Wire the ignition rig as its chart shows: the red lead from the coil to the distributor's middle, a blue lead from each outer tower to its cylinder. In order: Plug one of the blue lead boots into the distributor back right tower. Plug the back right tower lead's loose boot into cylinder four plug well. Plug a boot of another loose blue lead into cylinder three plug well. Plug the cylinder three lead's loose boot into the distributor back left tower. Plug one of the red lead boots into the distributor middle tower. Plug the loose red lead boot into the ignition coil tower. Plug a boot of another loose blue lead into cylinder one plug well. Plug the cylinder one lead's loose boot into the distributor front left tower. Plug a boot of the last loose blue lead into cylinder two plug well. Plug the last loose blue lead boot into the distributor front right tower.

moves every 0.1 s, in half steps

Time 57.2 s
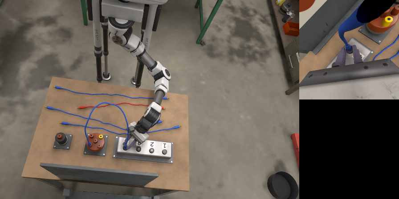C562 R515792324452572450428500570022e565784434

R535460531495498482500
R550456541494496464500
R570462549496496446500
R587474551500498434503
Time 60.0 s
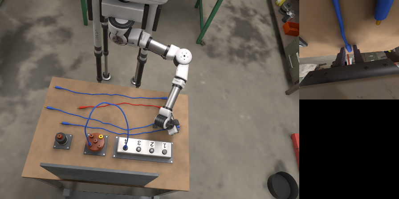C562 R592812361558579517472500596025e583734433

R500502500
R500500500500500500475
hold
hold
hold
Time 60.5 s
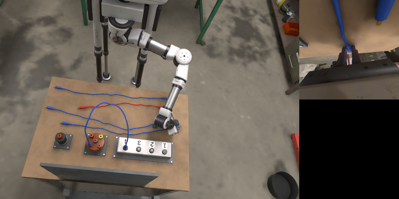C562 R592812361558579517472500596014e583734433

hold
hold
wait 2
R497486499497502499500
R495466498494504497500
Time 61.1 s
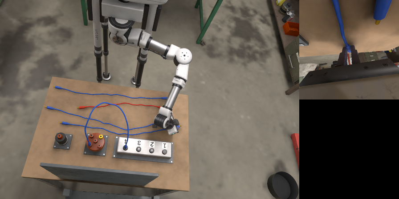C562 R591810361559579515473501596013e583733433

R489436492478512494500
R481410485462520493500
R465394478447526499500
R452388469438526507500
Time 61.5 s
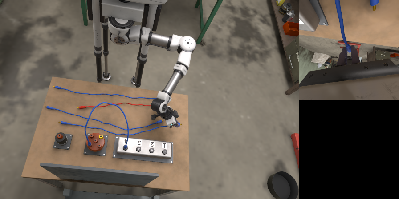C562 R586790357560577481488532594013e587724446

R441394462435522519500
R432406455438518532500
R422422449444514544500
R415438444450510554500e501566531
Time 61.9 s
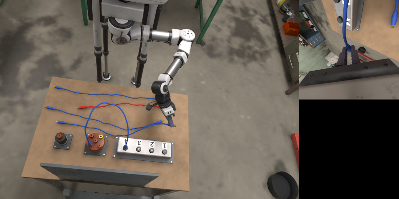C562 R570770347536573442484566573013e589729463

R409462440459506563500e498576505
R407484441469504569500e493582483
R409508442482502571500e489588467
R413522445490500574500e483588461
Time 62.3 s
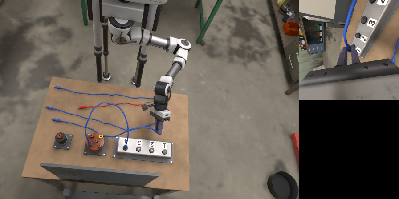C562 R551768335498569428450562560013e587745460

R418536449500498575500e478582455
R425542454508496573500
R434546458516494567500
R444548464521492559500
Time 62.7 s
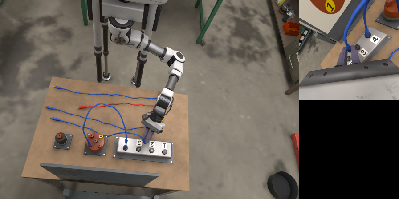C562 R535777325465565432424523561013e582762450

R463546474520494546500
R481546485515496533500
R492536493510498518500
R498526496
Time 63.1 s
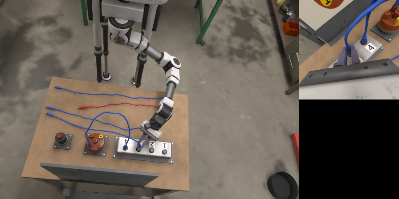C562 R531786322454563438420501560013e578770445

R500514500
R501504502500500500500
hold
hold
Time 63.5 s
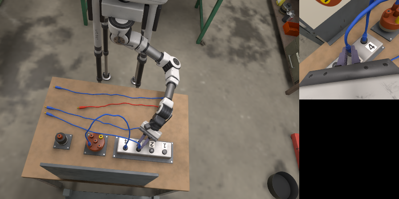C562 R531787322454563438420501560013e578770446

R500500500
hold
hold
hold
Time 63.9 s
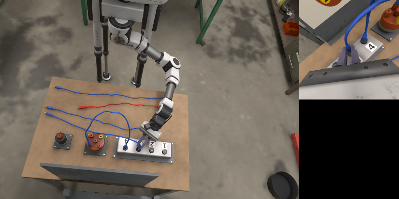C562 R531787322454563438420501560013e578770446

hold
hold
hold
hold
hold
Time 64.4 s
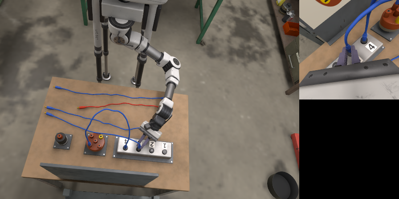C562 R531787322454563438420501560013e578770446

R501504497
R503510496
R501514497
R502514499
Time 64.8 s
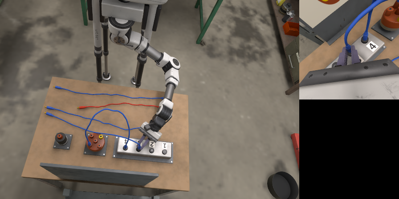C562 R531789322454563438420501560013e577771445

R500514500
R500514500
hold
hold
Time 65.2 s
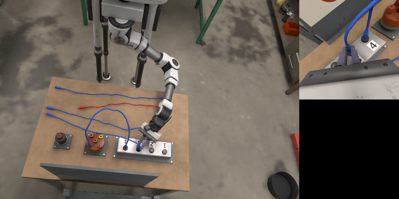C562 R531791322454563437420501560013e577772446

hold
hold
R500514500502500499500
R500524500504500498500
R500528500
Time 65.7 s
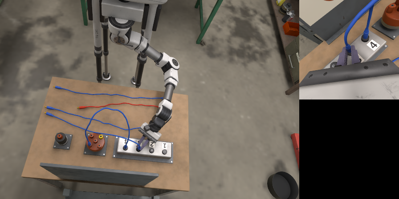C562 R531792322454563437420501560013e576773446

R500530500505500497500
R500526500
R500530500
R500532500
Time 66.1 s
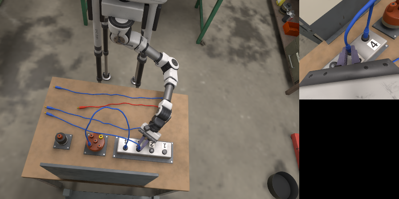C562 R531793322453562437420502560013e576774447

R500532500509500495500
hold
R500534500
hold
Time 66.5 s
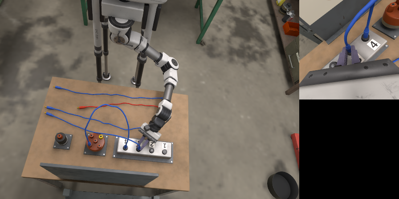C562 R531793322453561436420501560013e576774447

hold
R500522500509500495500
R500510500508500498500
R500502500
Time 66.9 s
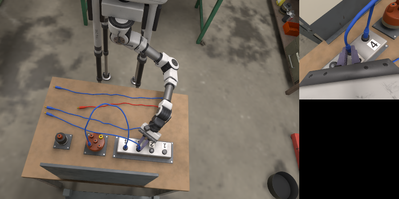C562 R531793322453562437420501560013e576774447

R500496500504500498500
hold
R500496500
hold
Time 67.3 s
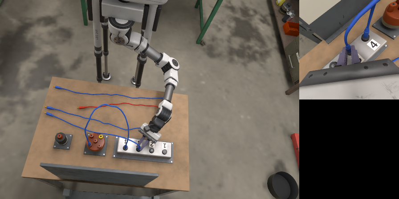C562 R531793322454563438420500560013e576773446

hold
hold
R500500500
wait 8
R500500500500500500510
R500500500500500500509
hold
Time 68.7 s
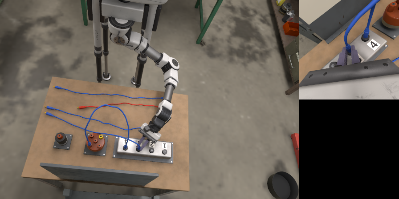C562 R531793322454563438420500560013e576773446

hold
hold
hold
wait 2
R507490508
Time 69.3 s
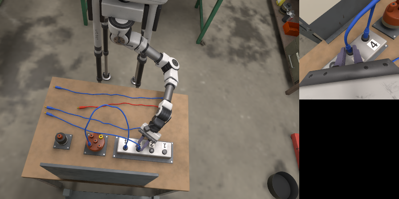C562 R531793322454563438420500560022e576773446

R513476520
R525460539
R534448554
R536434571503502505500
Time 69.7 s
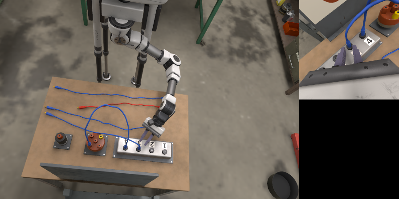C562 R536785329454563438420501560022e579770453

R530430584511504512500
R498442590528506526500
R457460585543508538500
R417492561551508540500
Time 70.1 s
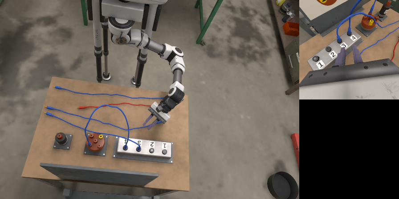C562 R536772348441564451424476560022e582765461

R394520535552508538500e503488460
R400528518541504530500e520436469
R423522512529498521500e533384485
R436518512524496514500e526378481
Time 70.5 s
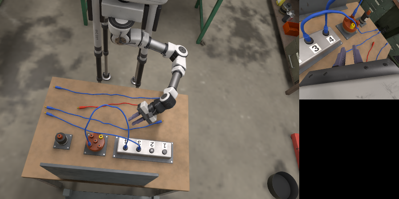C562 R516776353426561473435443549022e586752456

R429518511524494514503e514380467
R408522511526486518500
R394524514528476519500e488358440
R386522516529466516500e470344423
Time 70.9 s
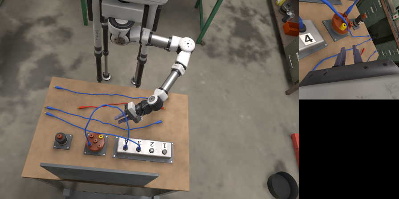C562 R496781356421556477439426530023e587724446

R386520516532458512500e450354411
R387520514533450510500e434382404
R390518512535444506500
R396516513541444505500
